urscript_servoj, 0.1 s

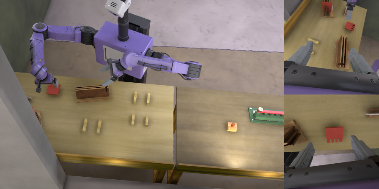R joints 106 68 80 107 53 133 -36, 438 -330 159, -21 -7 -98, 45 -89 -4, 94. L joints 150 56 74 140 100 54 16, 340 18 332, 40 -61 -68, -85 -53 -2, 94. Torso joints 709. Base. Camera 1200 557 1666, -53 -18 -83, -40 91 6
servoj([1.8583, 1.1796, 1.3993, 1.8646, 0.9310, 2.3187, -0.6346]) # right
rq_move(0) # right
servoj([2.6145, 0.9726, 1.2831, 2.4474, 1.7471, 0.9357, 0.2742]) # left
rq_move(1) # left
set_torso([0.709])
set_base([0.000, 0.000, 0.0000])

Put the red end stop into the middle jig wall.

servoj([1.8245, 1.0951, 1.2889, 1.7734, 0.8873, 2.3924, -0.6580]) # right
servoj([2.6874, 1.1393, 1.3339, 2.4655, 1.8594, 1.1186, 0.0931]) # left
rq_move(0) # left
set_base([0.000, 0.000, -0.0005])
